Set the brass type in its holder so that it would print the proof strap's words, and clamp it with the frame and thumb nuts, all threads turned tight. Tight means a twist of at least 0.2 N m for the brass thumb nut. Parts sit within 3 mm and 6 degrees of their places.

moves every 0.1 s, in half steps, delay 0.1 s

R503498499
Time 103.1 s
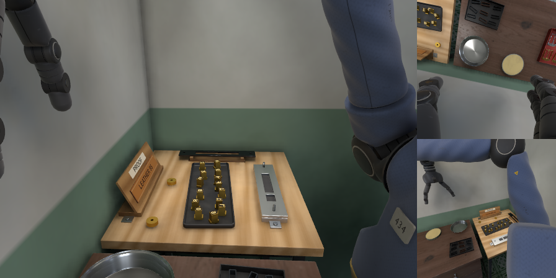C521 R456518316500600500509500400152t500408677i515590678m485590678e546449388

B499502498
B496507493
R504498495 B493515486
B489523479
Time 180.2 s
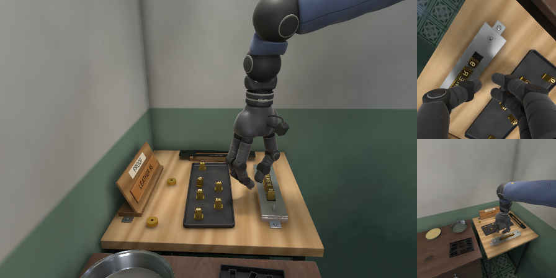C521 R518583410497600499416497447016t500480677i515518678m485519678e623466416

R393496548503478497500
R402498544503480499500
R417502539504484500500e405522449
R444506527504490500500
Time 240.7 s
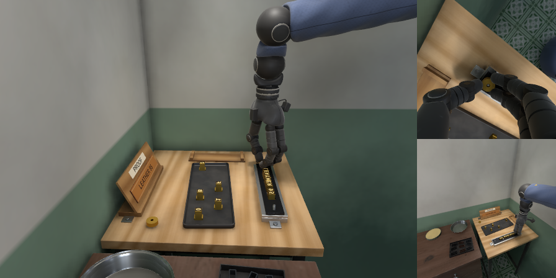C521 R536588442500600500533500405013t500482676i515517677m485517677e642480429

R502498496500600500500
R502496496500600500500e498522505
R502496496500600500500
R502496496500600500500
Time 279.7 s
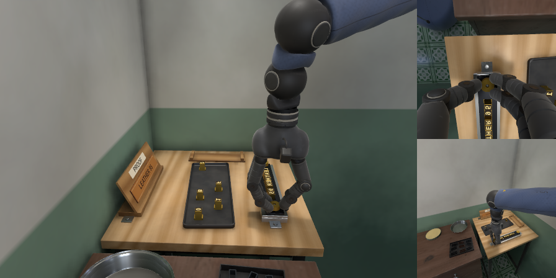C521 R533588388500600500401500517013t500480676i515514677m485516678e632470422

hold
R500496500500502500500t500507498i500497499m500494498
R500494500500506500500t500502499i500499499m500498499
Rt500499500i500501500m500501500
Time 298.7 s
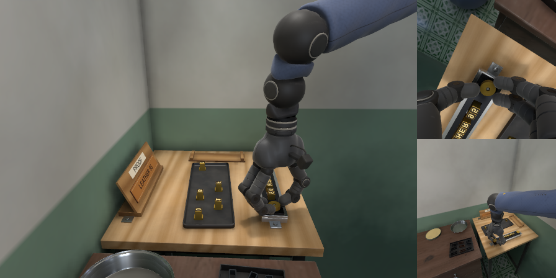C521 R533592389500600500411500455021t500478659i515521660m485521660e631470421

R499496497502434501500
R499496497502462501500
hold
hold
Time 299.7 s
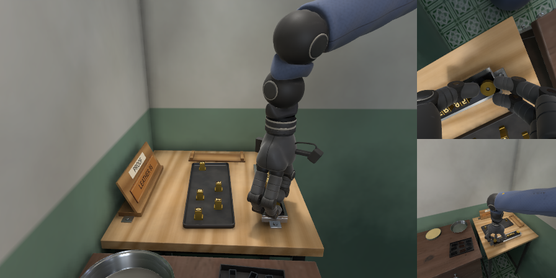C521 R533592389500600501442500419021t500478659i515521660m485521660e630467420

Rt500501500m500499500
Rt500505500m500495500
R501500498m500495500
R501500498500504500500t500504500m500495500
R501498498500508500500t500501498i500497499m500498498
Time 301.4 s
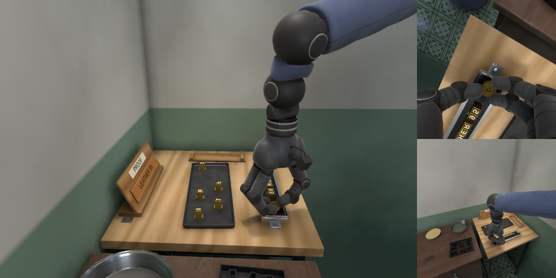C521 R534593389501600501407501462010t500483657i515516659m485516659e630472422

hold
hold
hold
R499498497499508502500
R499498497499514502500
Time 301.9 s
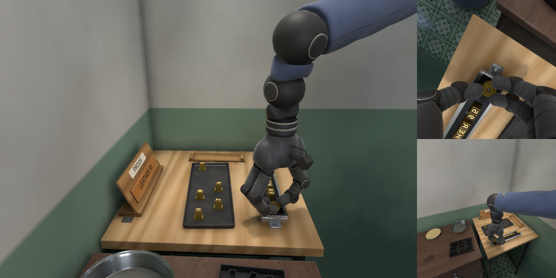C521 R534593389501600501408501461010t500483657i515516659m485516659e630472422

R498498499499518502500
R498498499499520502500
R498498499499522502500
R498498499500522500500
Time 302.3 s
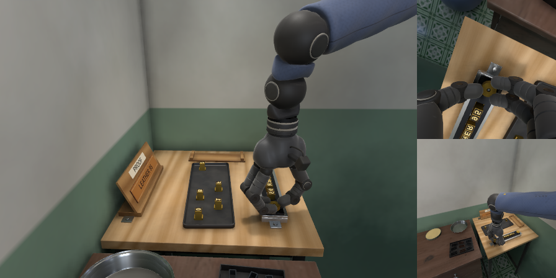C521 R534593389500600500404500473010t500483657i515516659m485516659e631473422

R498498499500516500500
Re502500501
hold
hold
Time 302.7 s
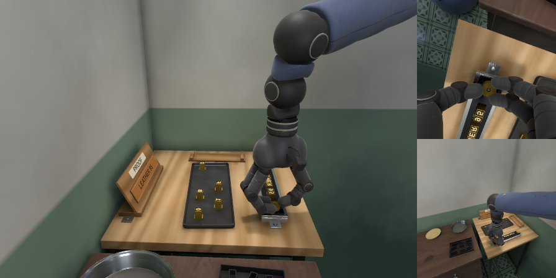C521 R534593389500600500402500481010t500483657i515516659m485516659e631473423

R501498498500500500500
hold
hold
hold
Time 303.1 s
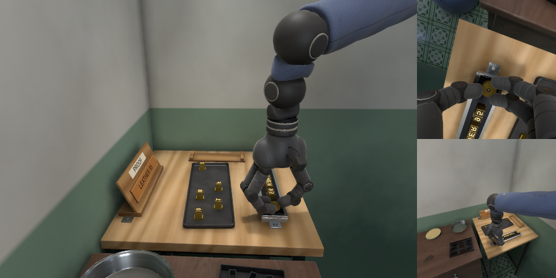C521 R534593389500600501402500480010t500483657i515516659m485516659e631472422

R501496498500500500500
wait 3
Rt500513493i500490494
Rt500506497i500495497m500494497
Rt500499500i500500501m500499500
Rt500498500i500502500m500501500
R501498498t500497500i500503500m500502500
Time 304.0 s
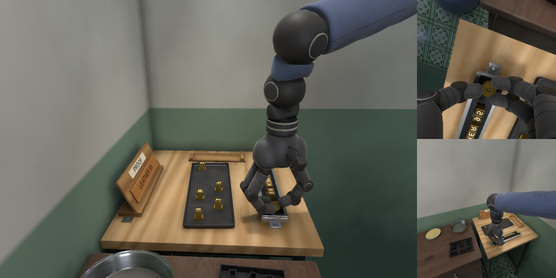C521 R534592389501600501402501479013t500482658i515517660m485517660e631472422

Ri500503499m500502499
hold
Rt500499500m500501500
Rm500501500
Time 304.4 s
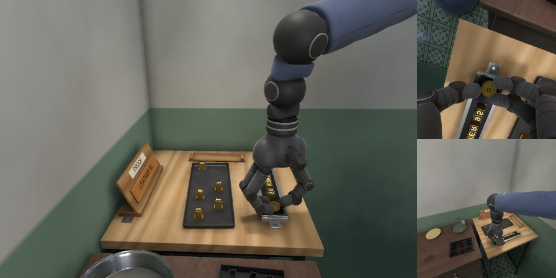C521 R534593389500600501402501480018t500480657i515520659m485519659e631472422

R501486498499502502500
R499470502499504502500
R500466520500498500500
R503476547500490500500
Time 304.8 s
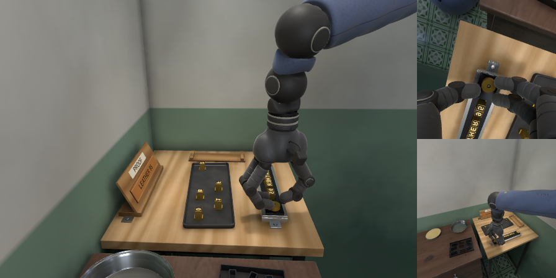C521 R534589390500600500402500481019t500479657i515521660m485520659e632472422

R504486583500484500500i500499500e529498509
R508494615500480500500t500499501e533500510
R509498631500480500500i500500501m500501501e530506511
R512500635502480501500e524510511
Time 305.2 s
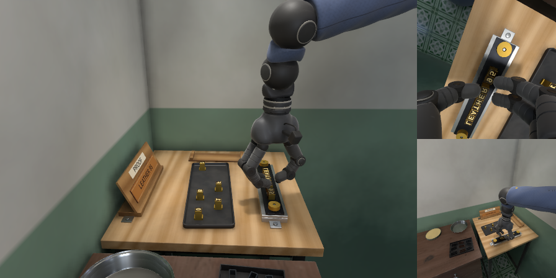C521 R535587410500600499405500469019t500479658i515520659m485520659e638470424

R511498628502480501500e513506506
R510498620503480499500
R507500591504484500500
R504504554504488502500
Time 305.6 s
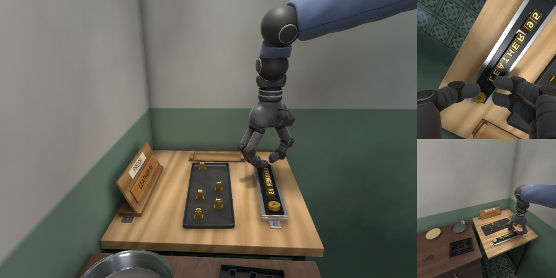C521 R537588437500600499410500456020t500478658i515521660m485520660e642471425

R503504523
R502500505503498499500
hold
hold
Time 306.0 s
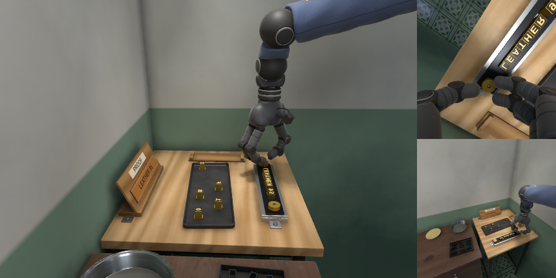C521 R537589442500600500412500452020t500478658i515521660m485520660e642472426

hold
R499504497
R499510497
R499514497
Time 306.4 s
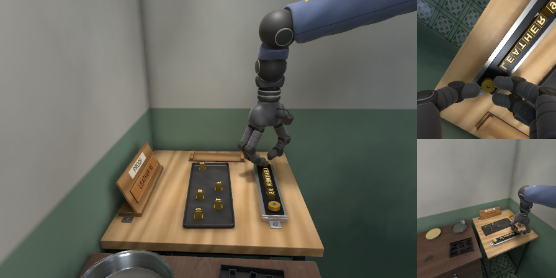C521 R537590442500600500412500452020t500478658i515521660m485520660e641473426

R499512497t500504500i500496500m500495500
R499508497t500505500i500495500
Ri500495500m500495500
R500498496500504500500t500498501i500501500m500498500
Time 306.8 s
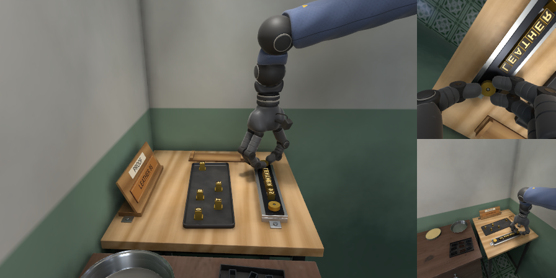C521 R537592442500600500412500452014t500481659i515518661m485517661e641474426

R500500496500508500500t500504497i500495497m500495497
R499500497500516500500t500511493i500490494m500491494
R502498496500526500500t500516491i500487493m500487493
R500496496500536500500m500488494e498510504
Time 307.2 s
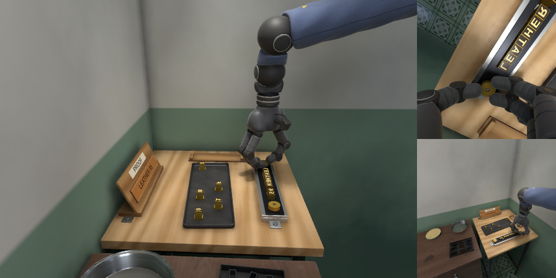C521 R537593442500600500407500463012t500482657i515516659m485515659e641476427

R500496496502542501500t500515492i500488494
R500496496502546501500
R500496496500546500500
R501496498500496500500
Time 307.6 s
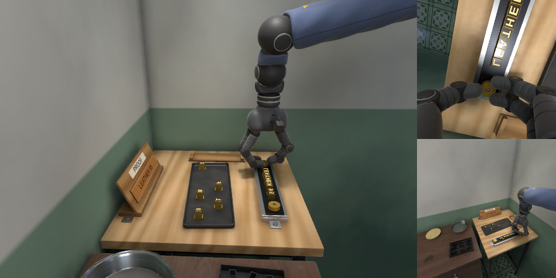C521 R537592442500600500400500493011t500482658i515516659m485515659e641478427

hold
hold
hold
hold
R499496497500508500500t500514492i500489495
